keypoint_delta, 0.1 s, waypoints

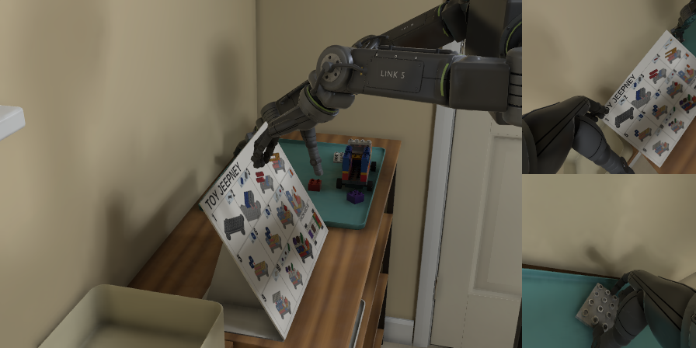R -52 779 1752, -10 99 -7, -60 0 80, 36, tips 13 6 96, 13 72 97, 5 38 53, -8 36 47, -18 35 43. L 44 451 1035, 0 100 0, 88 0 -48, 81, tips 13 10 103, 18 -89 104, 3 -90 105, -11 -90 102, -24 -88 86. Base. Camera 1570, 0 41 91, 100 1 0

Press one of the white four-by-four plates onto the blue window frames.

R501487500490500513510500488t501506500i501494500m500500499r500500501l500499500 L500500501500499499500500499 B500500500
